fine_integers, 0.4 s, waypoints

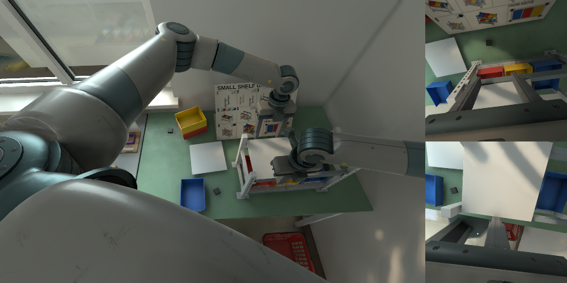R 429 -84 233, 2 1 -100, 53 -85 0, 0. L 597 19 231, -12 -7 -99, 53 -85 0, 80. Base. Head 27 58. Camera 119 30 865, 47 24 -85, 45 -89 0
42936,-8420,23280,-30099,-8662,-315,0,59665,1922,23147,29795,8553,-2038,7958,0,0,0,4672,10128

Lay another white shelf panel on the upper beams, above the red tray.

42903,-8471,23549,-30036,-8619,-738,0,59628,1812,23163,29752,8436,-2406,7954,2,-9,-4,4665,10126
